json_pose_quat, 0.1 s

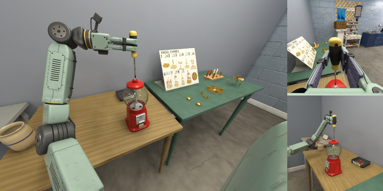R 639 -261 478, -38 -92 -12, -92 38 -1, 31. Base. Camera 230 -49 520, 70 -46 -55, -55 -83 0
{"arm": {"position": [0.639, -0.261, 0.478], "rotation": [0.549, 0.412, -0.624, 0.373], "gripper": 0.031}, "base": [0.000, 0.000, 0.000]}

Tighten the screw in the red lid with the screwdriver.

{"arm": {"position": [0.638, -0.259, 0.479], "rotation": [0.514, 0.465, -0.586, 0.419], "gripper": 0.019}}
